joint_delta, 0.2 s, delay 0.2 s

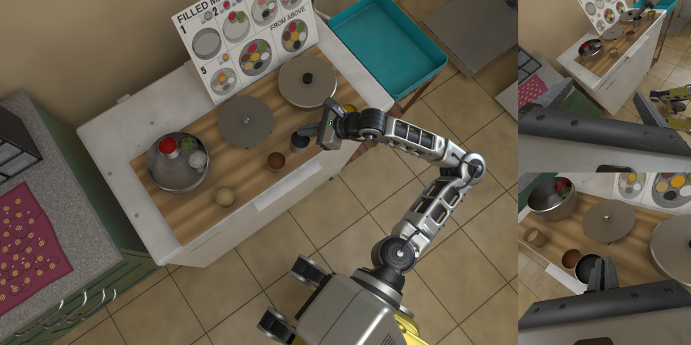R joints 85 103 -62 119 -79 62 2, 411 -400 960, 70 22 -68, 30 -95 0, 4. L joints 84 70 -22 107 -56 91 -35, 352 246 1137, 43 -74 -52, -88 -20 -43, 110. Torso joints 234. Base. Camera 299 -8 1888, 15 -23 -96, -84 -54 0

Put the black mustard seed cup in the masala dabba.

R503305550393512573445496 B500500500
